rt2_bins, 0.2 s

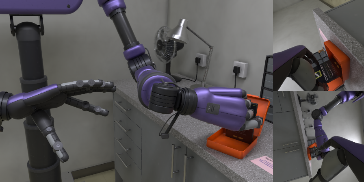R 568 114 101, 56 61 -56, -36 79 49, 168, tips 26 -19 216, 37 183 218, 8 261 185, -30 248 177, -65 213 153. L 705 668 115, -36 90 -25, -93 -37 0, 66, tips 26 -18 218, 26 -141 219, 11 -79 110, -16 -75 98, -40 -73 89. Camera 1313 -47 468, -87 41 -29, 43 90 0

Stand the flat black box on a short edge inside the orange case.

0 128 128 128 128 128 128 0 128 128 128 128 128 128 128 128 128 128 128 128 128 128 128 128 128 128 128 128 128 146 128 131 128 128 123 128 128 128 130 128 128 129 128 129 129
